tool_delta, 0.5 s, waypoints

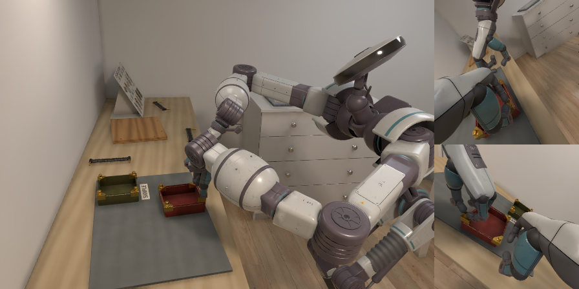R -39 654 1284, 2 100 -2, -96 1 -30, 13, tips 24 35 133, 26 82 135, 9 54 92. L -33 664 1132, -1 100 1, 20 1 -98, 0, tips 24 -42 133, 27 -69 135, 9 -55 83. Base. Camera 744, 1 39 92, 100 -3 0

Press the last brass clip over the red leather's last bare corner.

R500500500t500500500i500500500m500500500 L500502500495507496501t501498499i501503498m500500500 B500500500
